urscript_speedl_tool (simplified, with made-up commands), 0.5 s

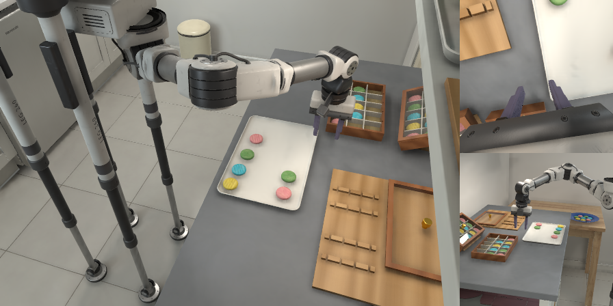R 262 697 803, 1 100 0, -95 1 30, 49. Base. Camera 758, -1 69 72, 100 2 0

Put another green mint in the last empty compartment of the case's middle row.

speedl(in_tool([0.201, 0.098, 0.005, 0.00, 0.00, 0.00]), a=5)
rq_move(141)
set_base([0.000, 0.000, 0.000])
